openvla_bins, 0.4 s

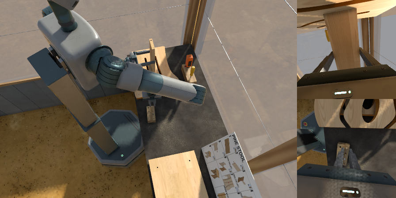R 29 41 1466, 4 48 88, 100 -9 0, 19. L 29 -330 1528, 98 -21 5, -21 -87 45, 100. Base. Camera 2099, -5 -48 -88

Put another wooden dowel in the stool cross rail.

128 133 137 128 128 128 39 128 128 128 128 128 128 179 128 128 128
